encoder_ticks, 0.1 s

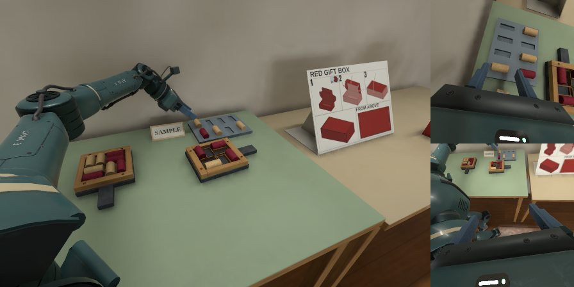R joints 31 89 34 116 -36 95 -15, 249 -283 1215, 35 70 -62, 92 -37 10, 110. L joints 90 62 -91 46 -52 62 -59, 617 516 922, 59 -39 -71, -55 -84 1, 58. Torso joints 301. Base. Head 34 34. Camera 103 50 1248, 68 47 -56, 57 -82 0
2403,3058,2438,3368,1637,3125,1874,110,3067,2755,1015,2569,1459,2757,1373,58,301,0,0,2048,2440,2435

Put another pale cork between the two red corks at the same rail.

2402,3058,2437,3367,1637,3125,1874,110,3065,2750,1016,2559,1459,2756,1370,58,301,0,0,2048,2440,2435
